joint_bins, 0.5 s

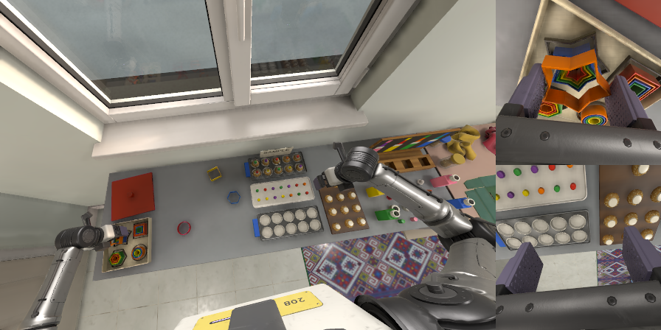R joints 1 60 -19 133 57 -98 46, 320 -340 236, 0 0 -100, 0 -100 0, 94. L joints -17 51 -1 91 51 -73 18, 308 544 53, 0 0 -100, 30 -95 0, 71. Torso joints 495. Head -12 69. Camera 215 -11 839, 35 -7 -93, -20 -98 0

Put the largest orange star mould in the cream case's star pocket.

128 128 128 128 128 128 128 255 136 120 120 112 122 137 122 189 128 128 128
